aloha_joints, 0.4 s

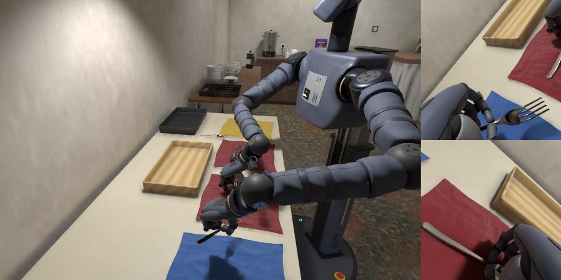R joints 61 -8 -93 78 31 -96 109, 469 128 814, -8 3 -100, 92 -37 -8, 0, tips 18 36 106, 19 54 108, 7 45 64, -10 42 58, -22 41 52. L joints 60 65 -71 80 104 -50 -44, 573 377 883, 0 0 -100, -69 72 0, 0, tips 19 -36 106, 19 -53 108, 7 -44 64, -10 -42 57, -22 -41 52. Torso joints 709. Base. Camera 685 865 1409, -16 -88 -44, -98 18 -1
[1.051, 1.132, -1.238, 1.390, 1.822, -0.872, -0.763, 0.00, 0.019, -0.036, 0.106, 0.019, -0.053, 0.108, 0.007, -0.044, 0.064, -0.010, -0.042, 0.057, -0.022, -0.041, 0.052, 1.064, -0.135, -1.622, 1.365, 0.546, -1.684, 1.904, 0.00, 0.018, 0.036, 0.106, 0.019, 0.054, 0.108, 0.007, 0.045, 0.064, -0.010, 0.042, 0.058, -0.022, 0.041, 0.052, 0.709, 0.000, 0.000, 0.000]

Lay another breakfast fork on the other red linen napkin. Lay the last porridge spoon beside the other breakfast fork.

[1.051, 1.132, -1.238, 1.390, 1.822, -0.872, -0.763, 0.01, 0.019, -0.040, 0.104, 0.020, -0.050, 0.106, 0.007, -0.044, 0.064, -0.011, -0.041, 0.058, -0.021, -0.042, 0.052, 1.065, -0.135, -1.622, 1.365, 0.546, -1.684, 1.904, 0.09, 0.018, 0.030, 0.107, 0.018, 0.063, 0.108, 0.007, 0.043, 0.072, -0.010, 0.040, 0.061, -0.021, 0.039, 0.057, 0.709, 0.000, 0.000, 0.000]
